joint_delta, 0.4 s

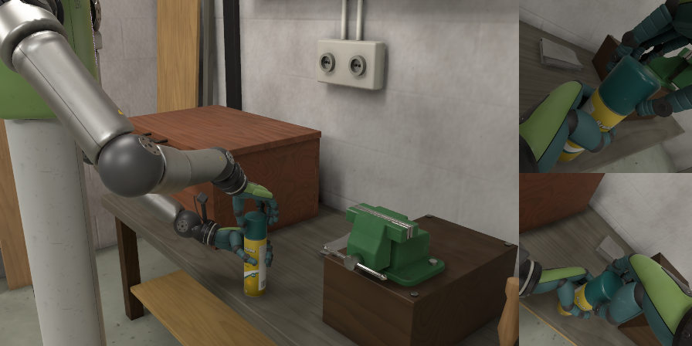R joints 42 34 -84 100 20 -41 42, 462 -24 194, 7 6 -100, 74 67 9, 49, tips 17 23 123, 21 87 127, 4 86 126, -12 83 122, -28 85 109. L joints -2 -1 -27 62 16 15 62, 480 -40 110, 44 -84 -33, -89 -46 0, 23, tips 14 -26 122, 20 -64 124, 5 -63 124, -13 -72 121, -27 -78 109. Camera 380 -1148 693, 8 95 -31, 100 -9 -1

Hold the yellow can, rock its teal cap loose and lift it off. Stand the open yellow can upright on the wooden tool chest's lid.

R578457456465635419459485t499534488i499488500m501476494r500500500 L501502496502503495507485t505466487i500520494m499508496r500504499l500507500
